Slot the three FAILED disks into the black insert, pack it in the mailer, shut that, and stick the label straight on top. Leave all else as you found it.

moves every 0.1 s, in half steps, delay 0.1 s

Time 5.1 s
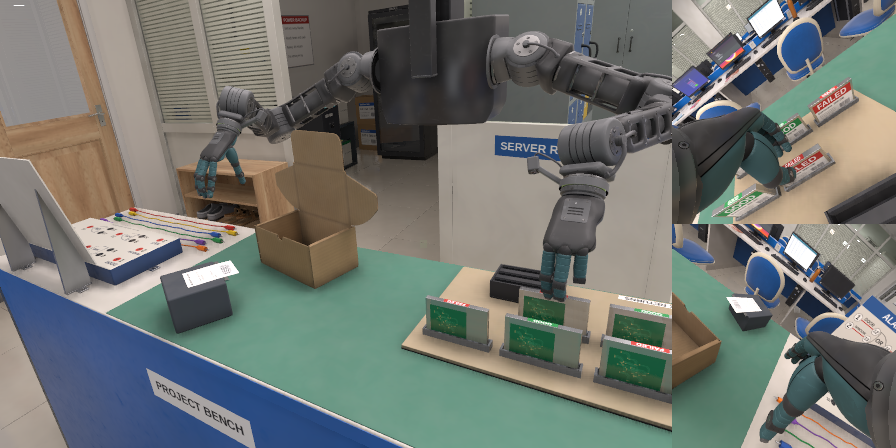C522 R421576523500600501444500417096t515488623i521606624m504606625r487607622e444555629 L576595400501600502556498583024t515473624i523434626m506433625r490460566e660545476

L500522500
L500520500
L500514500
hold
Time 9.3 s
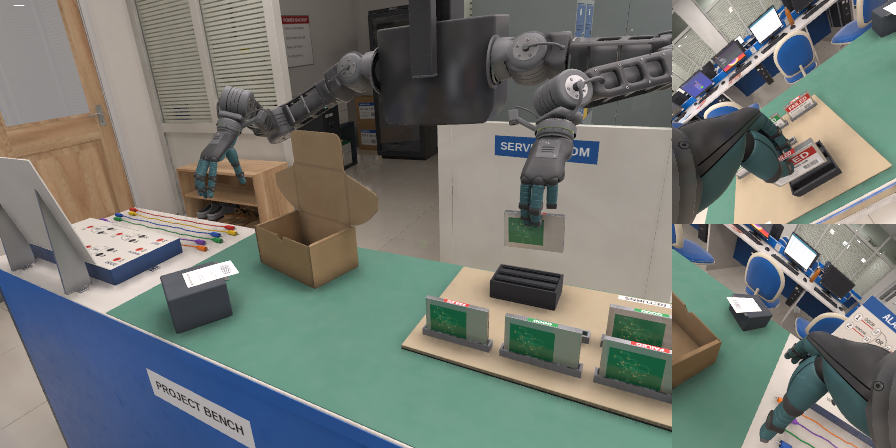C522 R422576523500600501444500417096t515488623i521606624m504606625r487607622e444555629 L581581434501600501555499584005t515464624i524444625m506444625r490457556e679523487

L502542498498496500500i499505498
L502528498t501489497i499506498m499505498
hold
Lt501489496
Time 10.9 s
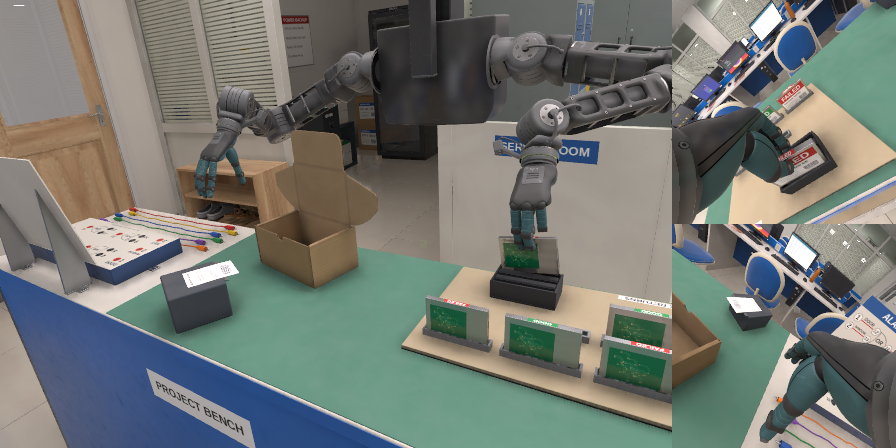C522 R421576523500600501445500417096t515488623i521606624m504606625r487607622e444555629 L579592436505600494554502584005t515464624i524444626m507444625r490457556e676531484

L507510495512500518500t501492497
L504514497505500509500
L502518498t501490497
L502522498496500498500t502488497i499506498
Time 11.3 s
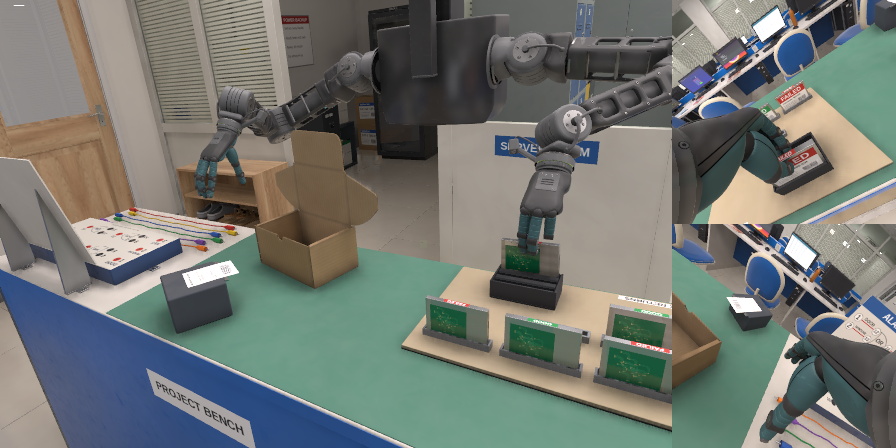C522 R422576523500600501444500417096t515488623i521606624m504606625r487607622e444555629 L580595435495600501554502584006t515465624i523445625m506444625r490457556e679525487

L500522500497500496500t502486496i499507497m499505498
L500520500497500494500
L500512500t501488496
L500506500498500498500t501489497i499506498m500505498
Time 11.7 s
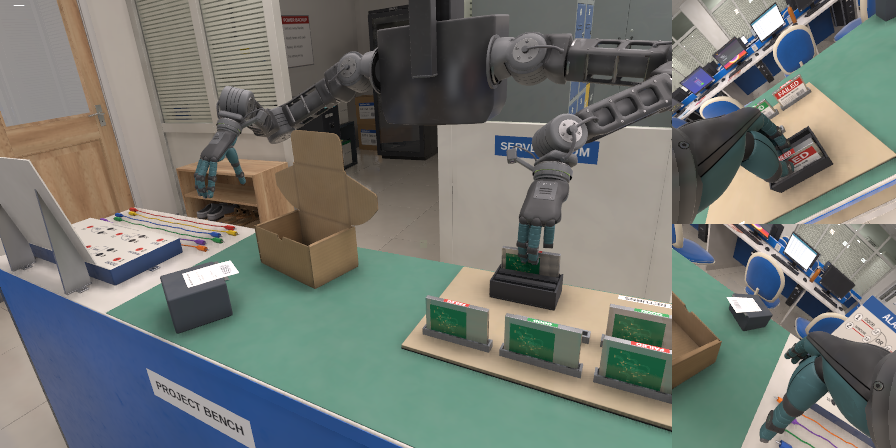C522 R421576523500600501444500417096t515488623i521606624m504606625r487607622e444555629 L580599435498600499554502584005t515464624i524444625m506443625r490457556e678528486

Lt501490497
hold
Lt501491497m500504498
Lt501495499i499503499m500502499
Lt500499500i500499500m499500500
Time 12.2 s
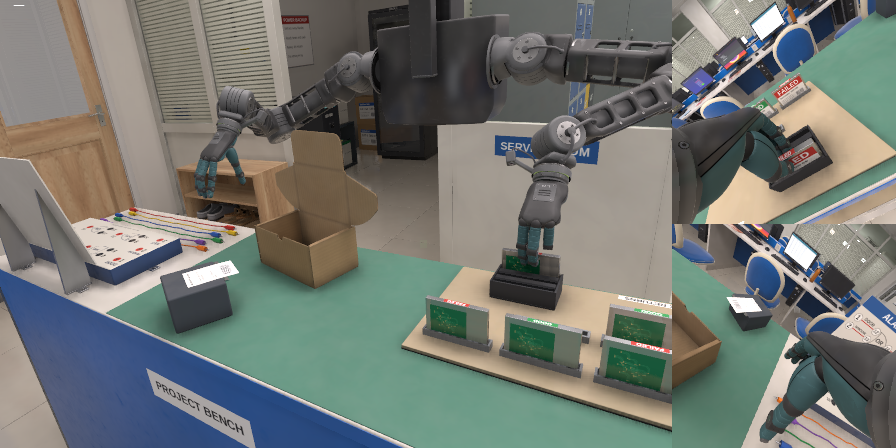C522 R421576523500600501444500417096t515488623i521606624m504606625r487607622e444555629 L580599435498600499554502584005t515464624i524444625m506443625r490457556e678529486

Lt500502500i500498500m500498500
Lt500504500i500496500m500496500
Li500496500m500496500
Li500496500
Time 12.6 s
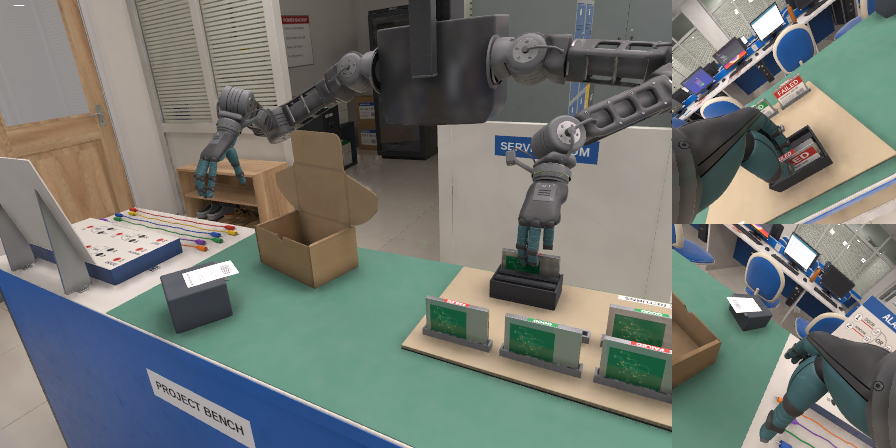C522 R421576523500600501444500417096t515488623i521606624m504606625r487607622e444555629 L580599435498600499554502584010t515466625i524442625m506441625r490457556e678529486

Lm500498500r500502504
Lr500501505
Lr500501505
Lr500501506
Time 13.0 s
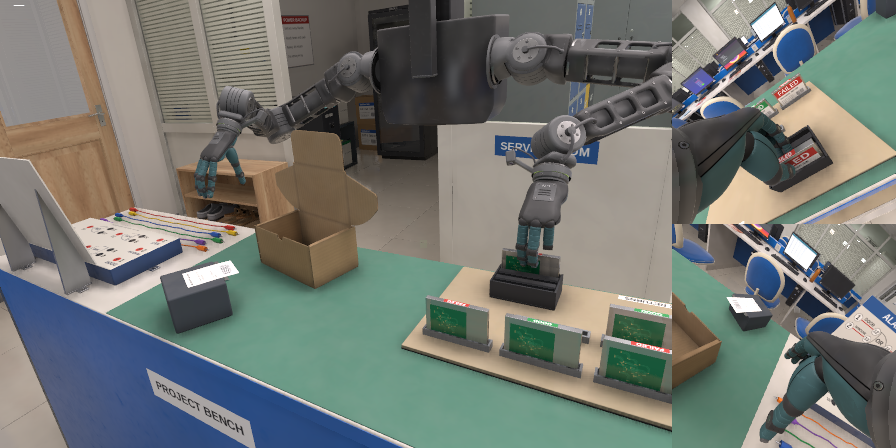C522 R421576523500600501444500417096t515488623i521606624m504606625r487607622e444555629 L580599435498600499554502584016t515469625i524438625m506438625r490458559e678529486

L500490500
L500474500r500501504
L489458489r500501502
L469452470
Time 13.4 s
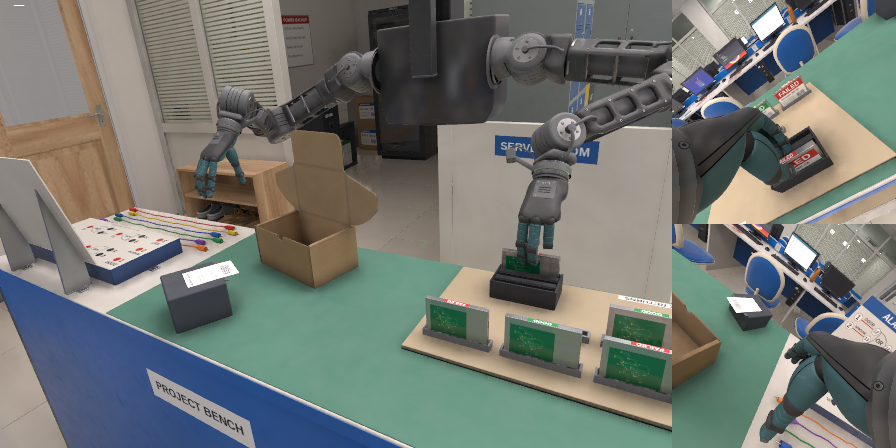C522 R421576523500600501444500417096t515488623i521606624m504606625r487607622e444555629 L580597435498600499554502584016t515469625i524438625m506438625r490459565e678528486

L444462449502502500500
L426480433502502498500
L417498423502502498500
L415504421
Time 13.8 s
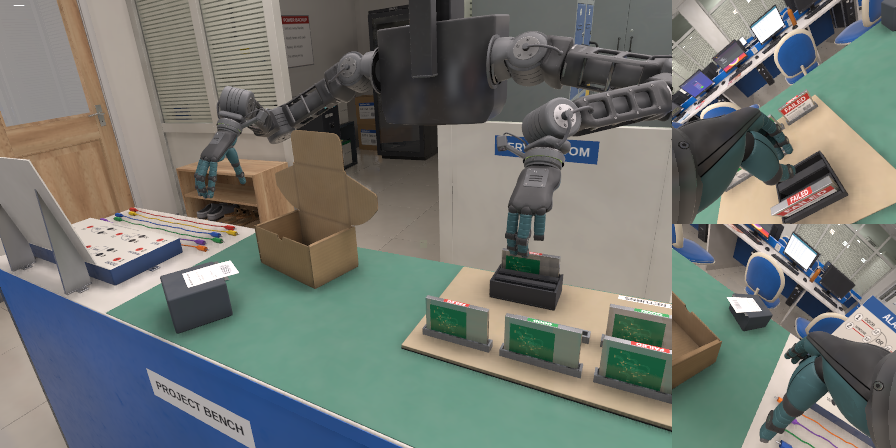C522 R422576523500600501444500417096t515488623i521606624m504606625r487607622e444555629 L571590426499600500554501584016t515469625i524438625m506438625r490460566e670538480

L415506421500502498500
L415506421500502498500e390536458
L415506421500502498500
L417506419
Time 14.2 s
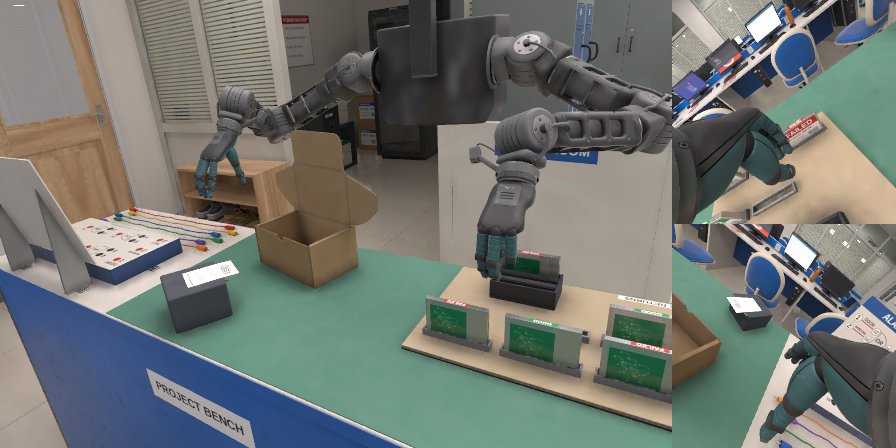C522 R422576523499600501444500417096t515488623i521606624m504606625r487607622e444555629 L554591410500600501556499583016t515469625i524438625m506438625r490460566e648551471

L435506438500500500500
L466504468500500500500
hold
hold
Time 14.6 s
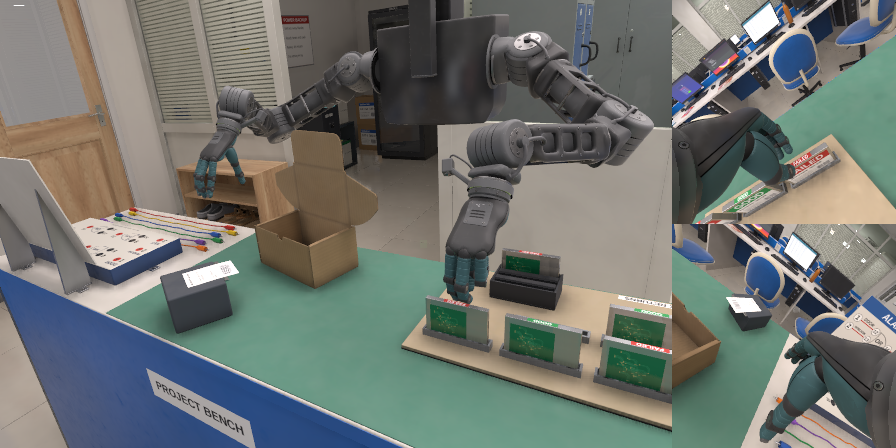C522 R421576523499600501444500417096t515488623i521606624m504606625r487607622e444555629 L540591398501600502556498583016t515469625i524438625m506438625r490460566e630553466

hold
hold
hold
L489514507t500504500i500496500m500496500
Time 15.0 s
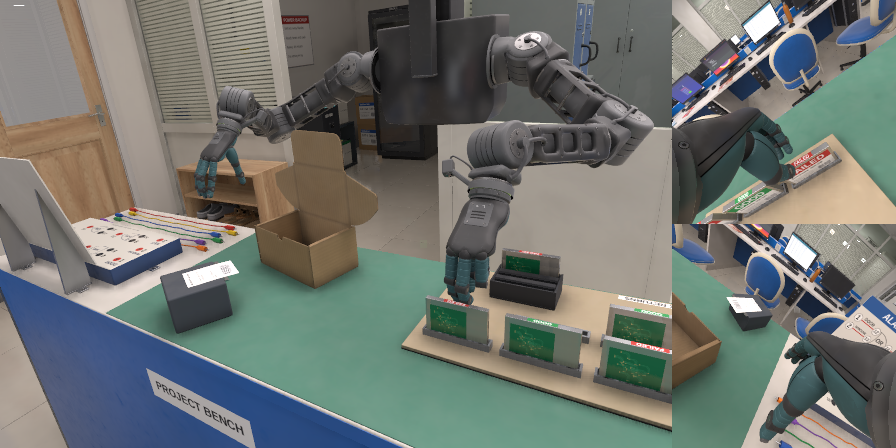C522 R421576523500600501444500417096t515488623i521606624m504606625r487607622e444555629 L541592398501600502556498583016t515469625i524438625m506438625r490460566e630553467

L478526511
L478534513
L491530507
L500530502
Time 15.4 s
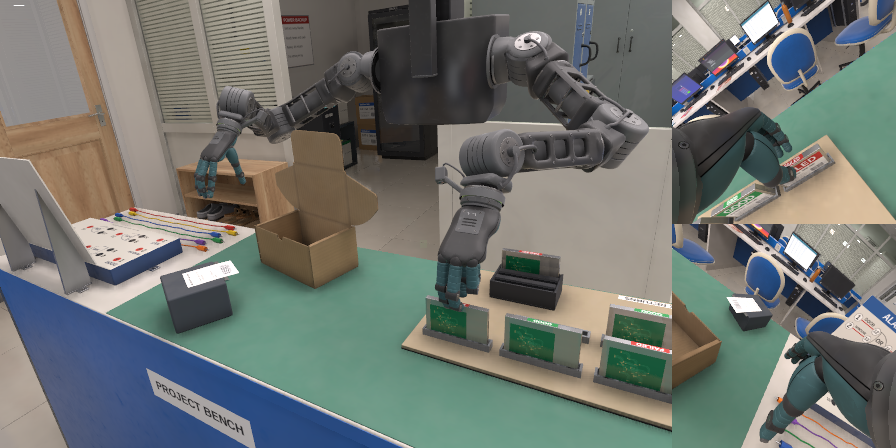C522 R421576523500600501444500417096t515488623i521606624m504606625r487607622e444555629 L537596400501600502556498583023t515472625i524434625m506434625r490460566e628554467

L500524500
L498516500
L500506500
hold
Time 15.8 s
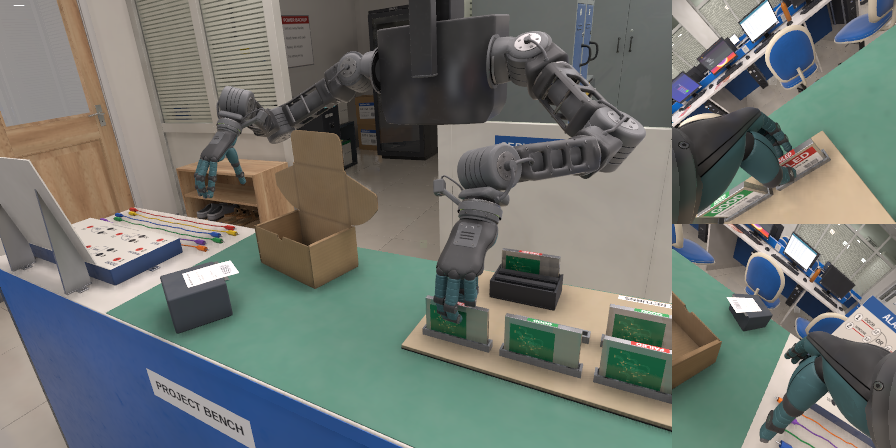C522 R421576523500600501444500417096t515488623i521606624m504606625r487607622e444555629 L537600400501600502556498583024t515473625i524434625m506434625r490460566e628556468

hold
hold
Lt500493500i500505500m500505500
hold
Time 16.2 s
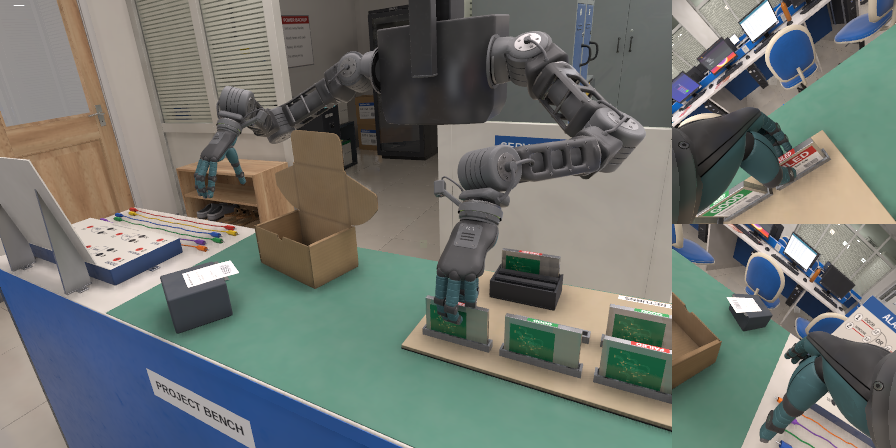C522 R421576523500600501444500417096t515488623i521606624m504606625r487607622e444555629 L537601400501600502556498583024t515473625i524434625m506434625r490460566e628556468

Lt500493500i500505500m500505500
Lt500494500i500506500m500505500
Lm500505500
Lt500493498i499504499m500504499
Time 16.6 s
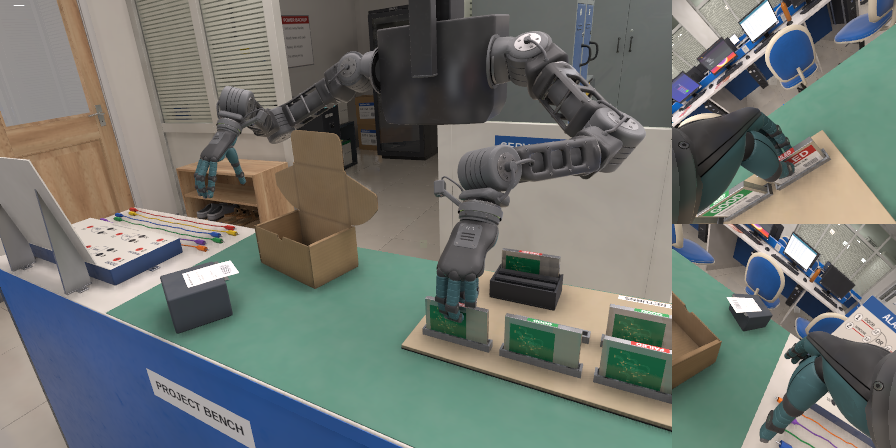C522 R422576523500600501444500417096t515488623i521606624m504606625r487607622e444555629 L537601400501600502556498583009t515464625i524441626m506441626r490460566e628556468

Lt501486495i498506498m500506497r500500497
Lt501485494i498506497
Lt501488496r500500497
Lt501489497i499506498r500500497
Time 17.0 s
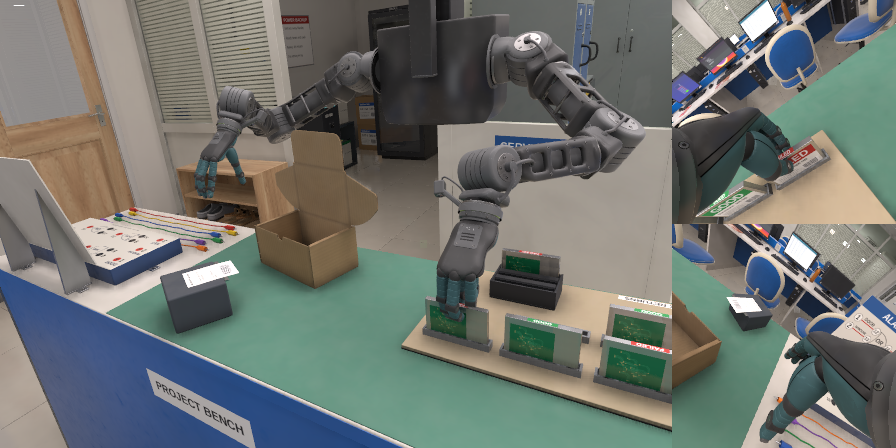C522 R422576523500600501444500417096t515488623i521606624m504606625r487607622e444555629 L538601400501600502556498583005t515462624i523442625m507442625r490460563e628556468

Lt501489496i499507498m499506497r500500497
Lt501487496r500500497
L500492500t501488496r500500497
L500478500t501489496i499506498m500505498
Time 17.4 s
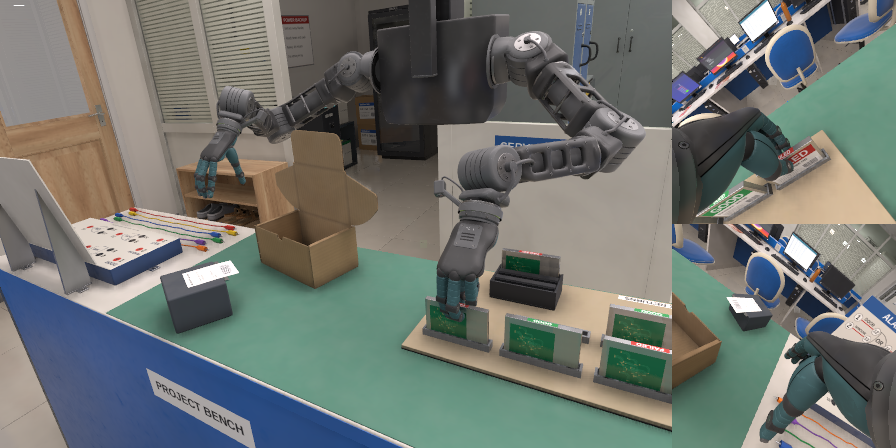C522 R421576523500600501444500417096t515488623i521606624m504606625r487607622e444555629 L538601400501600502556498583005t515462624i523442625m506442625r490460560e628556468

L500448500t501490496r500499498
L500418498t501490497
L506398503i499505498r500499499e510462485
L518400514i499506498r500499499
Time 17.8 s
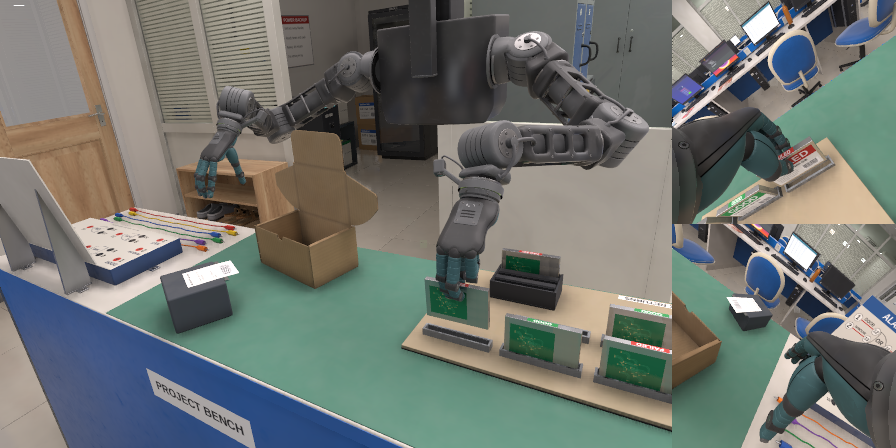C522 R422576523500600501444500417096t515488623i521606624m504606625r487607622e444555629 L538589400501600502556498583005t515463624i523442625m506442625r490459557e628554467

L543428531
L566468550
L585496563t501490497i499505499r499499499
L591504567t501491497
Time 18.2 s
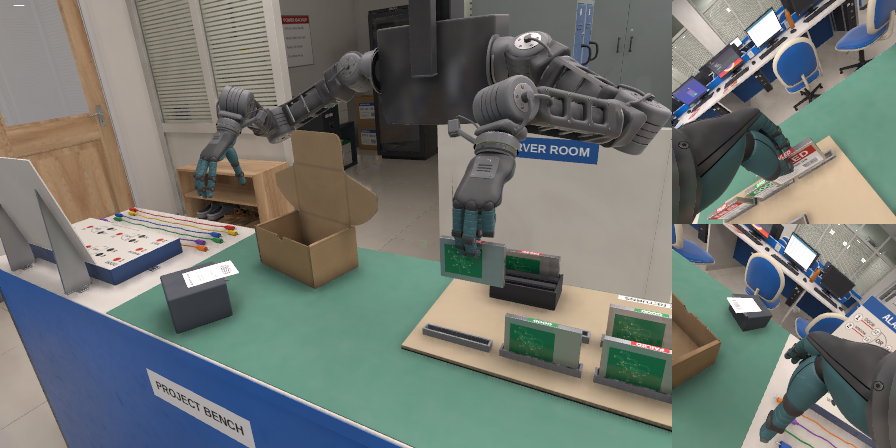C522 R421576523500600501445500417096t515488623i521606624m504606625r487607622e444555629 L547577407501600501556499583005t515463624i523442625m506442625r490458557e638548466

L589504567m500504498
L587506565t501492497i500504498
L589506565t501493498m500504499
L589506567m499503499r500500501
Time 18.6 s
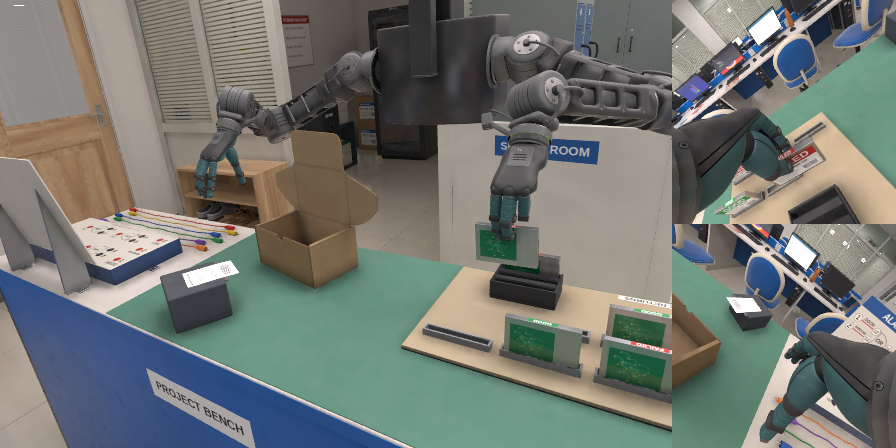C522 R421576523500600500445500417096t515488623i521606624m504606625r487607622e444555629 L565578421501600501556499583006t515463624i524442625m507442625r489457556e659543474

L570504553t501491498m499504499
L537502529t501490497i499504499m499505498
L507498505500500500500
Lt501492497m500504498r500500499
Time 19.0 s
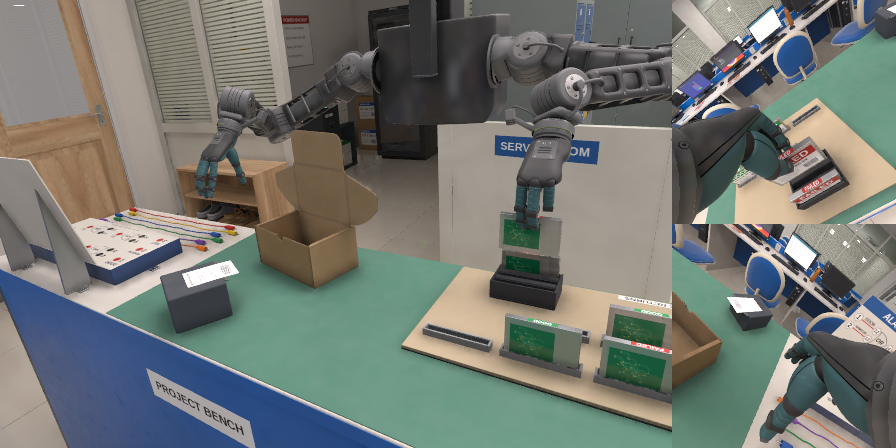C522 R422576523500600501444500417096t515488623i521606624m504606625r487607622e444555629 L577579430501600501556498583006t515463625i524442625m506442626r489457557e675530483

hold
Lt500494498i499504499r501500500
L500500500t500493498
L500510500498500500500t501491497
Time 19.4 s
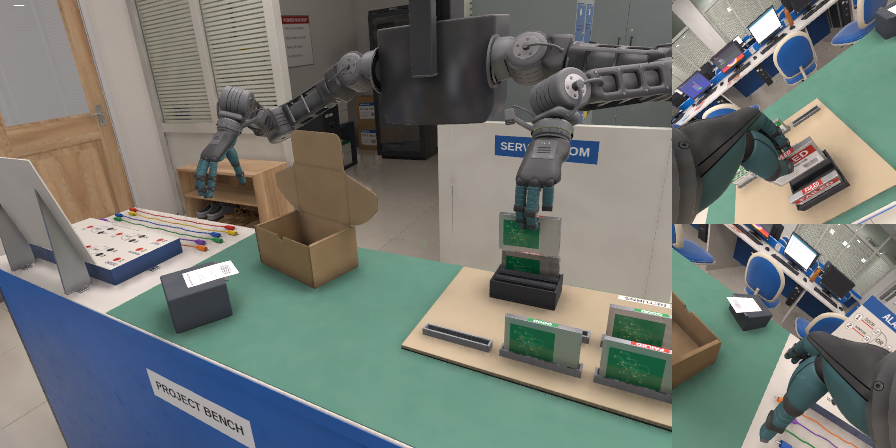C522 R422576523500600501444500417096t515488623i521606624m504606625r487607622e444555629 L577579429501600501556498583006t515463624i524442626m506442625r490457556e675530483

L504526502494500501500
L506540503494500503500
L506544501t501492497
L504536498
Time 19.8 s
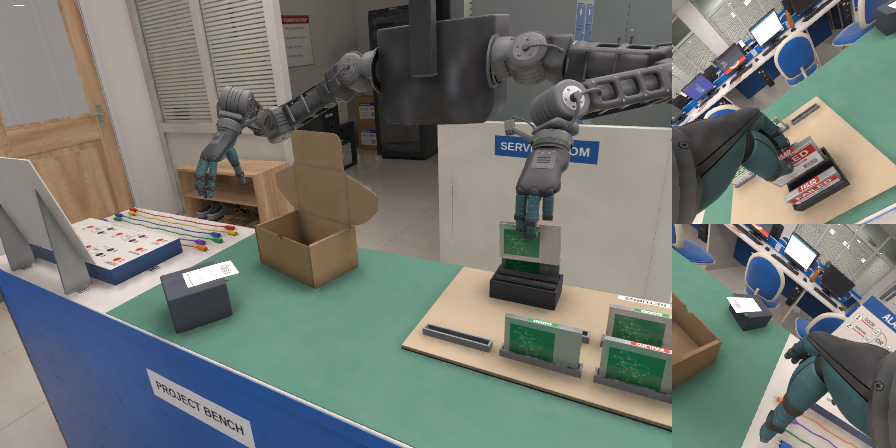C522 R422576523500600501444500417096t515488623i521606624m504606625r487607622e444555629 L577584430499600498556502583006t515463624i524442626m506442625r490457556e676529484

L502518498
Lt501490497i499505498m500505498
Lt501489497i499506498r499500499
hold
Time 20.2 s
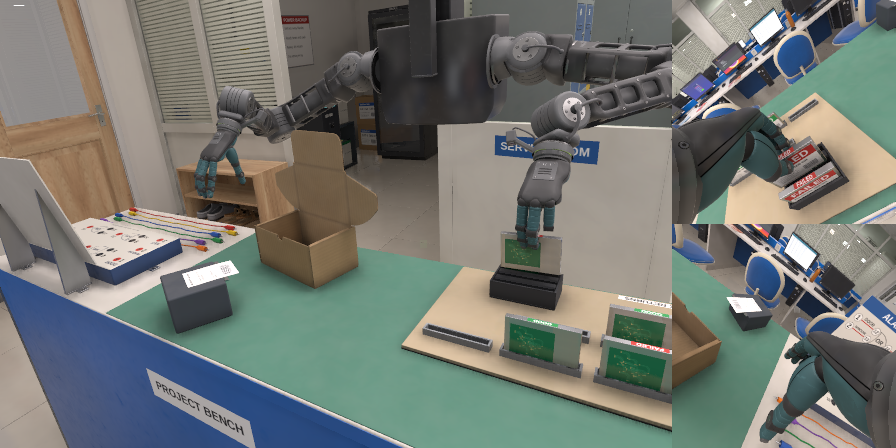C522 R422576523500600501444500417096t515488623i521606624m504606625r487607622e444555629 L578588430499600498556502583005t515463624i524442626m506442625r490457556e676530485

L498500500498500500500
L496502503489502495500
L491506509481502488500t500491497i499505498
L487508510478502481500t500492497
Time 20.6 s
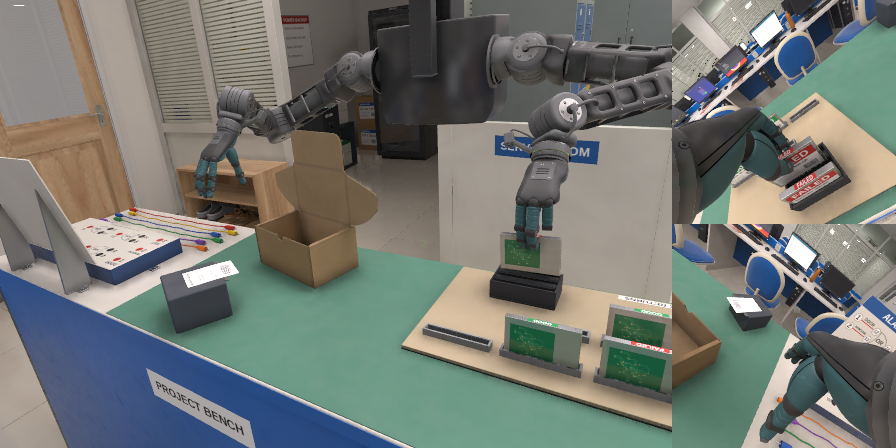C522 R422576523500600501444500417096t515488623i521606624m504606625r487607622e444555629 L577588430502600493557505582005t515462624i524442626m506442625r489457556e676530485

L485508510482500480500t500492498m500504498e476532483
L489510505488500486500i500504499e479524487
L496514502497500496500t501491497
L502516500509500511500t501491497
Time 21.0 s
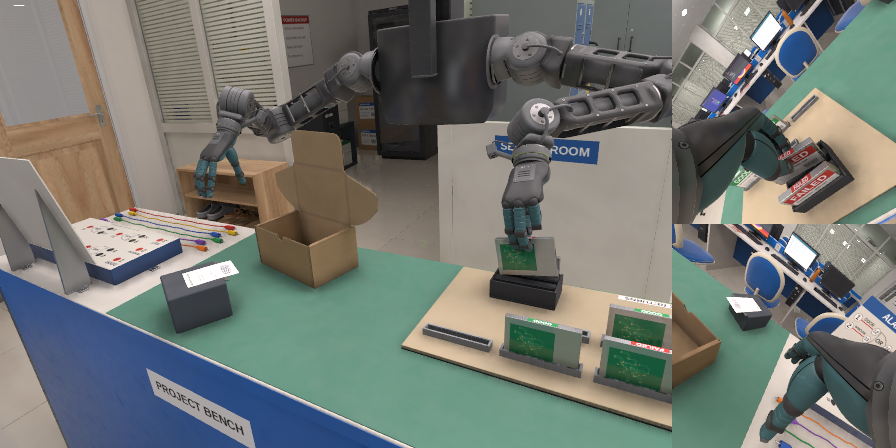C522 R421576523500600501444500417096t515488623i521606624m504606625r487607622e444555629 L575590431512598482558507581006t515463625i524443625m507442625r489457556e672536482

L506512499517500524500t501492498i499503499
L509506493519500528500t501493498r500500501
L511506491517500526500
L507508495512500518500t501494498m499503499
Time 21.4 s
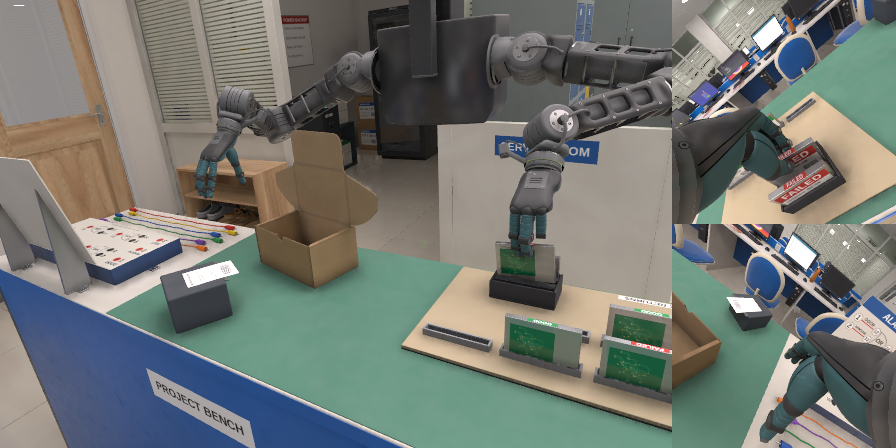C522 R422576523500600501445500417096t515488623i521606624m504606625r487607622e444555629 L576593431498600493557507582006t515463625i524442626m507442625r489457556e676532484

L504514497507500509500r501500501
L500520500502500502500r501501502
L500522498497500496500
L500522500495500493500t501493498
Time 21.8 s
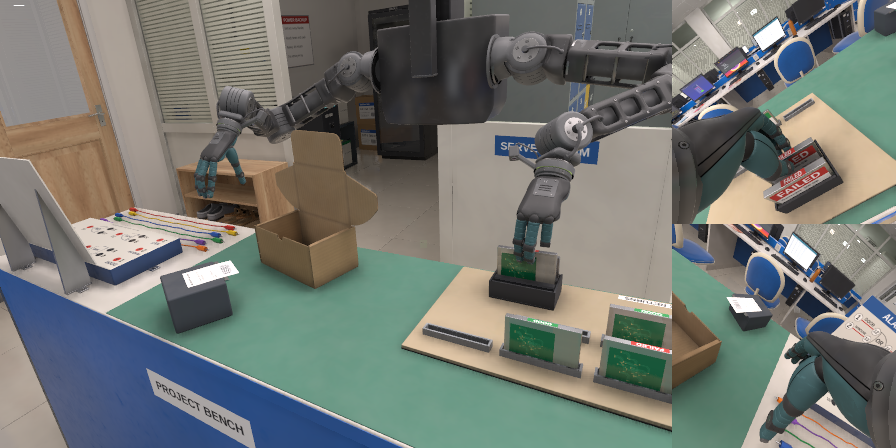C522 R422576523500600501444500417096t515488623i521606624m504606625r487607622e444555629 L577596430492600497556507583006t515463624i524442626m506442625r490458558e677530485

L500520500t501492498r500500499
L500512500498500498500
Lm500504498
L502502500t500494498
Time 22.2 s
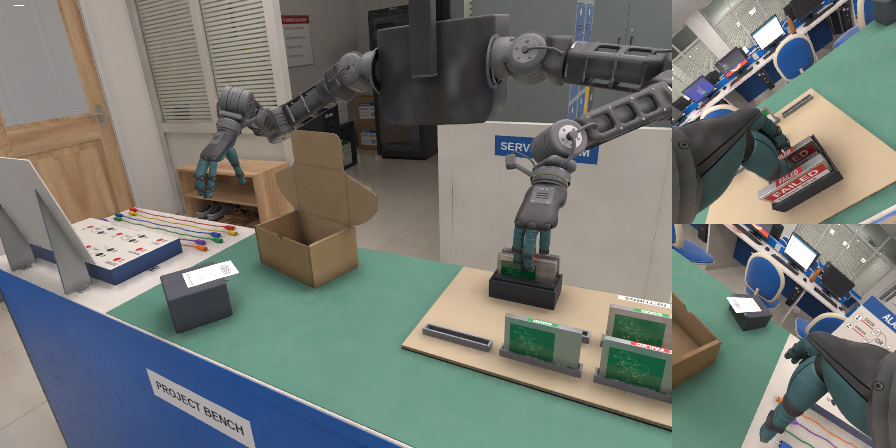C522 R421576523500600501444500417096t515488623i521606624m504606625r487607622e444555629 L577599430495600495556507582006t515462624i524442626m506442626r490458557e676532485

Lt500495498
Lm500503499r500500501
Lt500497499i500502499m500502499
Lt500499500i500499500m500499500r500500499
Lt500502500i500498500m500498500r500500499
Lt500504500i500496500m500496500
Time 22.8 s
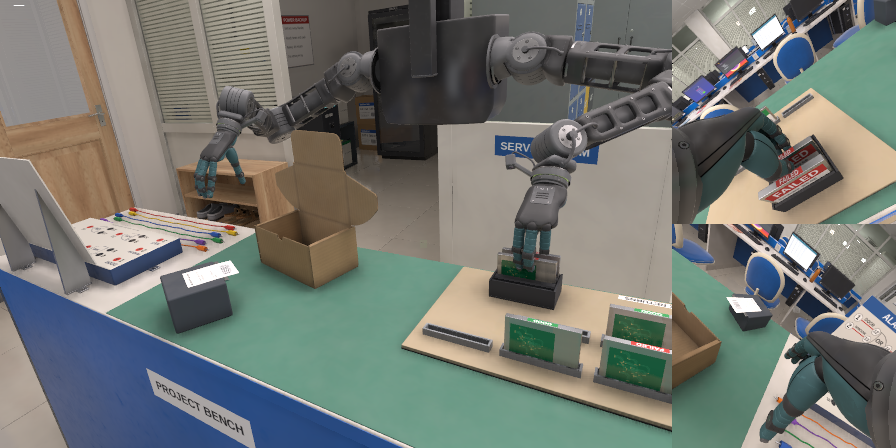C522 R421576523500600501444500417096t515488623i521606624m504606625r487607622e444555629 L577599430495600495556507582007t515463624i524441626m506441626r490458557e676532485

Lt500505500i500495500m500496500
Li500497500m500498500
Lt499504500m500499500
hold
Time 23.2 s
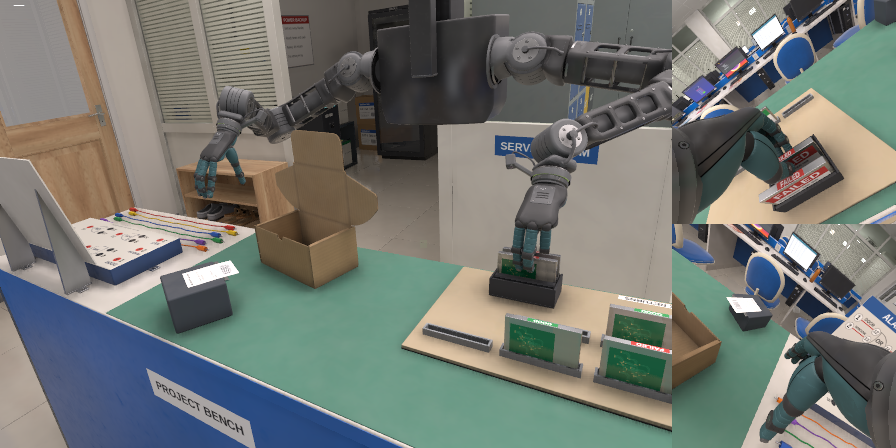C522 R421576523500600501444500417096t515488623i521606624m504606625r487607622e444555629 L577599430495600495556507582014t516466624i524437626m506438625r490458557e676532485

Lt499504500
hold
L500496502t499503501
L502484502
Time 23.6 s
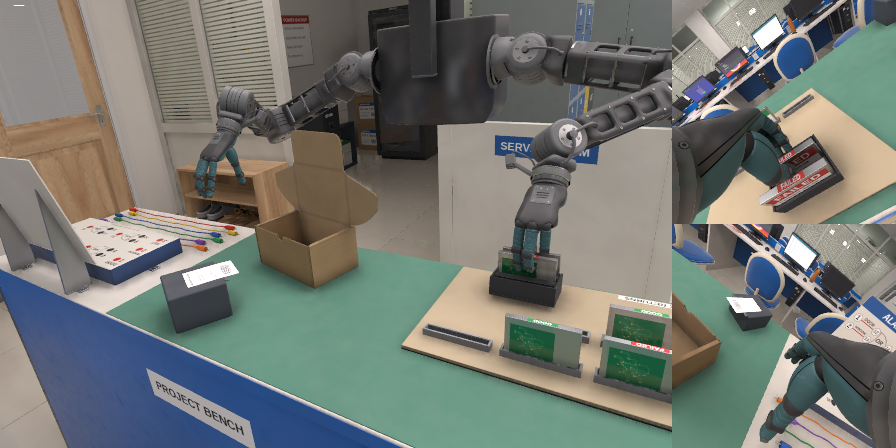C522 R421576523500600501444500417096t515488623i521606624m504606625r487607622e444555629 L577599430495600495556507582016t516468624i524437626m506437625r490458557e676532485

L503464490
L508448469500500498500
L513454441
L518476418502500498500t500499500r500501504
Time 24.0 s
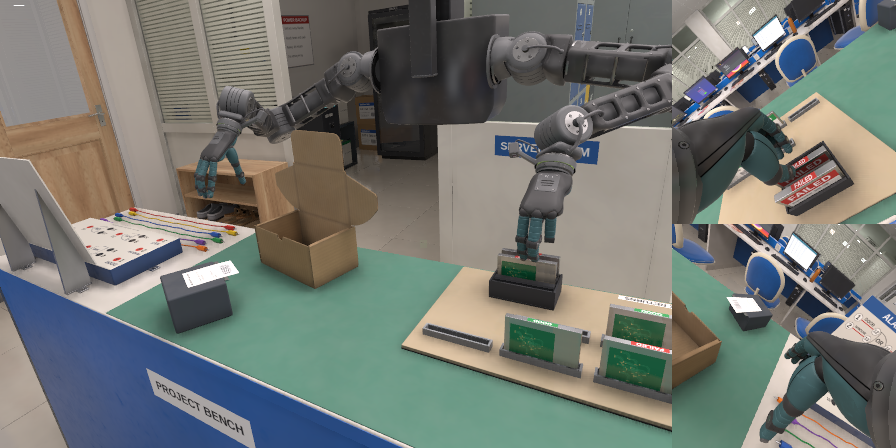C522 R422576523500600501444500417096t515488623i521606624m504606625r487607622e444555629 L578591426496600495556506582018t515470625i524437626m506437625r490458557e677530485

L522496404502500498500r500501505
L523504398502500498500i500501500r500501506
L523504396502500498500r500501505
L525504396502500498500r500501504
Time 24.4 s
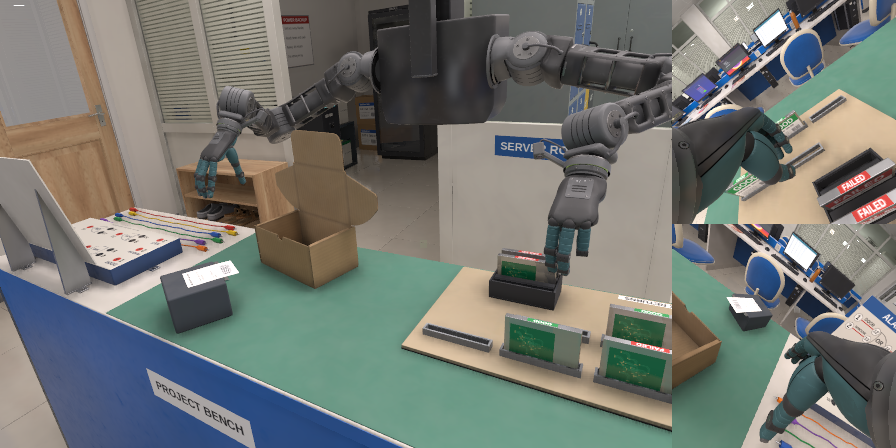C522 R422576523500600501444500417096t515488623i521606624m504606625r487607622e444555629 L582590407497600497557504582017t515469625i524437626m506437625r490459562e672535482

L525502396502500498500
L524504398502498498500
L523504398502498496500
L523504396
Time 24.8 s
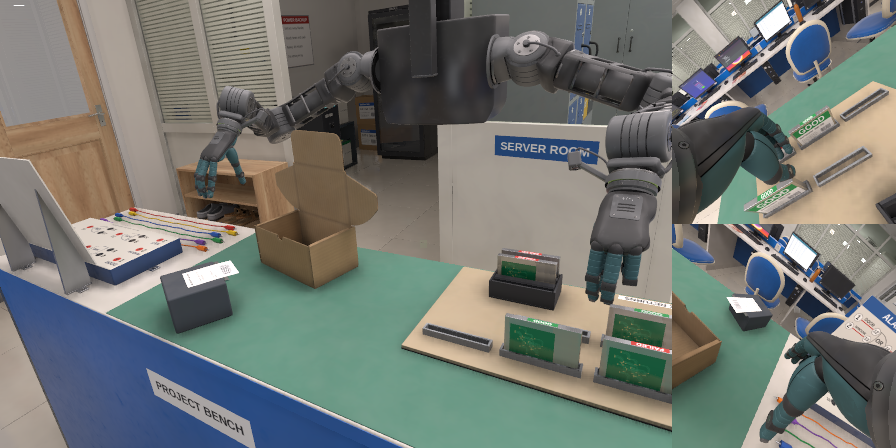C522 R422576523500600501444500417096t515488623i521606624m504606625r487607622e444555629 L587591386498600499556501583017t515469625i524438626m506437625r490460565e662542476

L525504396502500496500
L524504398
L518504420
L509502457500500498500
